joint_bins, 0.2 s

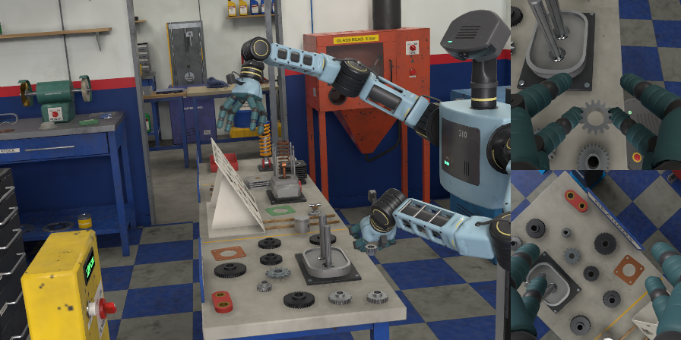R joints 126 27 -117 43 130 -85 61, 641 -241 1221, 31 28 -91, 67 -74 1, 100, tips 19 -58 131, 19 58 131, -19 58 131, -19 -58 131. L joints 52 52 -69 124 -87 50 -126, 362 -2 934, -5 -77 -64, -100 6 1, 42, tips 19 29 131, 19 -29 131, -19 -20 130, -19 20 130. Torso joints 691. Base. Camera 890 1454 1517, -16 -96 -24, -98 18 -7

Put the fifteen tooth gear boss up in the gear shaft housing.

128 128 128 128 128 128 128 228 128 128 128 128 128 128 128 128 128 128 128 128 119 125 123 118 124 121 116 97 128 128 128 128 128 128 128 128 128 128 128 128 128 128 128 128
